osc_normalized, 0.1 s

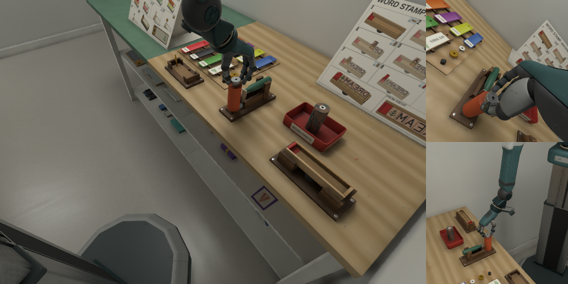R 539 -233 132, 0 1 -100, 88 -47 0, 25, tips 22 26 124, 19 70 125, -1 62 126. Base. Camera 44 -433 502, 55 31 -78, 48 -88 -1

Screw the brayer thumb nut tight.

[0.000, 0.000, 0.000, 0.000, 0.000, 0.000, 0.43, -0.033, 0.003, 0.000, 0.027, -0.016, 0.001, 0.028, 0.013, 0.002, 0.000, 0.000, 0.000]
